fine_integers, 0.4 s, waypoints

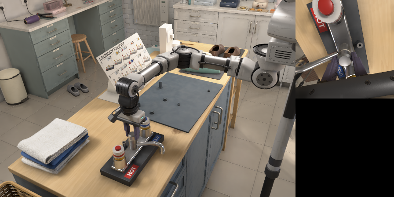R 637 433 122, 0 -1 -100, 100 0 0, 33. Base. Camera 106 1108 838, 46 -70 -54, -85 -52 -5
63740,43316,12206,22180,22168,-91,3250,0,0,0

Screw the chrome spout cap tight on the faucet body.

63744,43315,12207,26107,17396,-107,146,-12,4,-1
